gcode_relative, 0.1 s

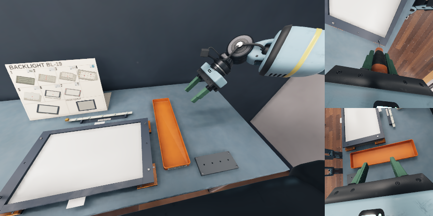R 516 -196 215, 1 64 -76, 100 0 1, 62. L 314 483 194, 0 0 -100, -99 -14 0, 29. Base. Head -10 45. Camera 182 -15 490, 70 -13 -70, -18 -98 0

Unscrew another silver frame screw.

T2 G91 G1 X-1.0 Y-0.5 Z0.0 A0.2 B0.0 C12.2 S0.0
